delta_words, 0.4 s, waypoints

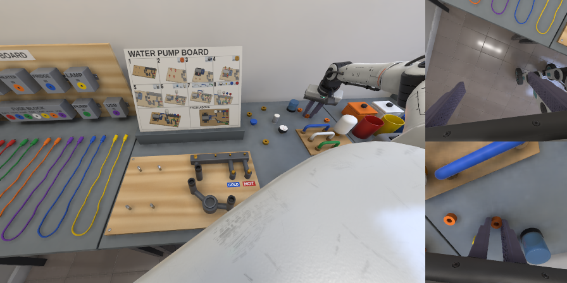R 489 496 614, 12 96 25, -90 0 44, 20. L -502 243 -103, 0 100 0, 83 0 56, 128. Base. Head -34 49. Camera 513, 0 76 66, 100 0 0

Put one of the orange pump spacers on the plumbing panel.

R left 37 up 31 near 24 tipaway 0 close 20 B500500500
